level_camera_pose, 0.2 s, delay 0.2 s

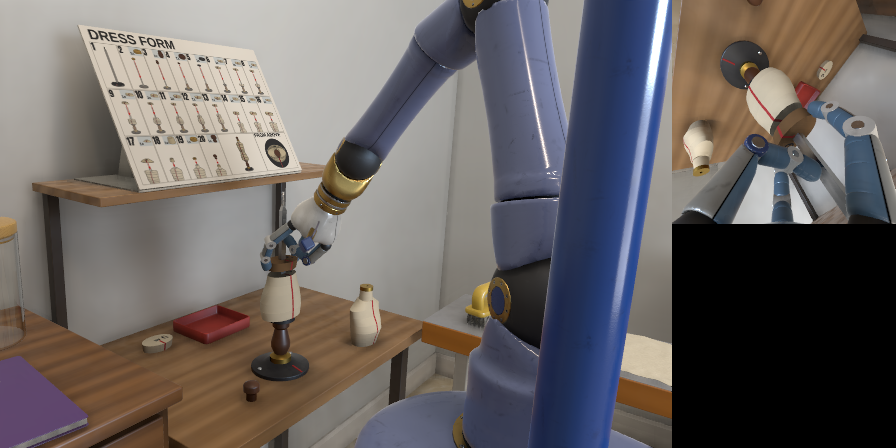R -74 287 953, -45 83 33, -67 -56 49, 57, tips 0 28 103, 38 17 149, -37 16 149. Base. Camera 492, 1 21 98, 100 -4 0
R482572488455583533433444549057t500500500i500500500m500500500 B500500500

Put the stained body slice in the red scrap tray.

R481557488454582533434443549042t500500499i482495497m517495497
